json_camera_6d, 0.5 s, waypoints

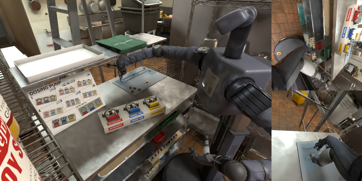R -138 -115 1450, 1 83 55, -3 -55 83, 29, tips 15 25 125, 24 69 126, 6 69 125, -10 40 66, -21 39 59. L 318 268 796, 8 -51 86, 50 -72 -48, 96, tips 15 12 123, 21 -106 124, 4 -106 125, -13 -107 122, -28 -104 102. Base. Camera 771, -1 -83 -56
{"right": {"position": [-0.138, -0.115, 1.450], "rotation": [-0.999, 0.028, -0.022, -0.034, -0.553, 0.833], "gripper": 0.029, "thumb": [0.015, 0.025, 0.125], "index": [0.024, 0.069, 0.126], "middle": [0.006, 0.069, 0.125], "ring": [-0.010, 0.040, 0.066], "little": [-0.021, 0.039, 0.059]}, "left": {"position": [0.318, 0.268, 0.796], "rotation": [-0.861, -0.467, -0.199, 0.501, -0.721, -0.478], "gripper": 0.096, "thumb": [0.015, 0.012, 0.123], "index": [0.021, -0.106, 0.124], "middle": [0.004, -0.106, 0.125], "ring": [-0.013, -0.107, 0.122], "little": [-0.028, -0.104, 0.102]}, "base": [0.000, 0.000, 0.000]}

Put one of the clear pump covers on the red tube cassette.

{"right": {"position": [-0.135, -0.093, 1.462], "rotation": [-0.999, 0.028, -0.022, -0.034, -0.554, 0.832], "gripper": 0.029, "thumb": [0.015, 0.025, 0.125], "index": [0.024, 0.069, 0.126], "middle": [0.006, 0.068, 0.126], "ring": [-0.010, 0.040, 0.065], "little": [-0.021, 0.039, 0.059]}, "left": {"position": [0.318, 0.268, 0.796], "rotation": [-0.862, -0.467, -0.199, 0.501, -0.721, -0.478], "gripper": 0.096, "thumb": [0.015, 0.012, 0.123], "index": [0.021, -0.106, 0.124], "middle": [0.004, -0.106, 0.125], "ring": [-0.013, -0.107, 0.122], "little": [-0.028, -0.104, 0.102]}, "base": [0.000, 0.000, 0.000]}
